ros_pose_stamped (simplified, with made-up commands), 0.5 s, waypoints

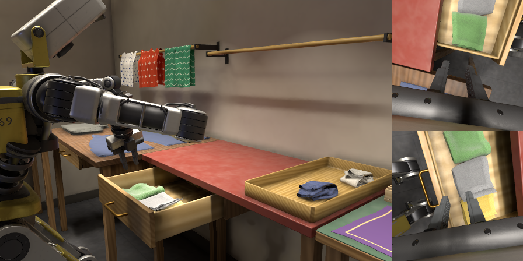R 300 -33 826, 27 24 -93, 96 -7 26, 30. L 416 209 892, 15 -22 -96, -98 7 -17, 30. Base. Camera -186 -989 1130, 62 76 -18, 77 -64 -2
right_pose: {position: {x: 0.3005, y: -0.0335, z: 0.8261}, orientation: {x: 0.709, y: 0.681, z: 0.184, w: 0.008}}
right_gripper: {position: 0.0296}
left_pose: {position: {x: 0.4157, y: 0.2089, z: 0.8919}, orientation: {x: 0.668, y: -0.731, z: 0.135, w: 0.018}}
left_gripper: {position: 0.0304}
base: {forward: 0.0000, left: 0.0000, turn_left: 0.000}

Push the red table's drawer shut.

right_pose: {position: {x: 0.2272, y: 0.0057, z: 0.7154}, orientation: {x: 0.710, y: 0.686, z: 0.150, w: 0.059}}
right_gripper: {position: 0.0266}
left_pose: {position: {x: 0.4157, y: 0.2085, z: 0.8919}, orientation: {x: 0.668, y: -0.731, z: 0.134, w: 0.018}}
